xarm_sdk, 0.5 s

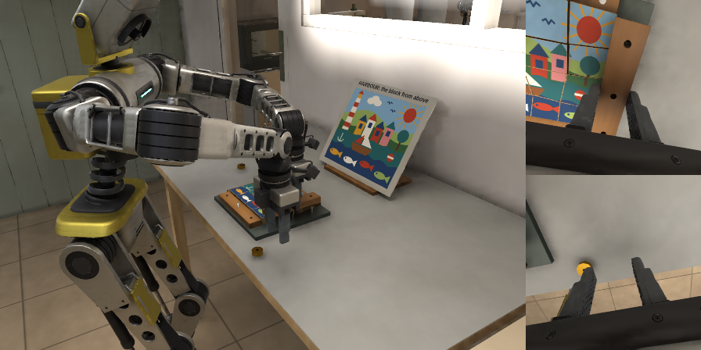R 419 -171 87, 0 0 -100, 56 -83 0, 45. L 449 9 68, 0 1 -100, 55 -84 0, 33. Base. Camera 468 -977 601, -8 90 -42, 100 7 -5
right.set_servo_cartesian([419.1, -170.7, 86.6, 179.9, -0.1, 34.1])
right.set_gripper_position(350)
left.set_servo_cartesian([448.7, 9.3, 68.4, -179.8, -0.3, 33.3])
left.set_gripper_position(259)
base.move(0.0, 0.0, 0.0)

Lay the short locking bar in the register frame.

right.set_servo_cartesian([418.8, -170.6, 86.5, 180.0, -0.1, 34.1])
left.set_servo_cartesian([451.1, 6.5, 58.0, -179.8, -0.3, 33.3])
left.set_gripper_position(182)
base.move(-0.2, 0.1, 0.0)
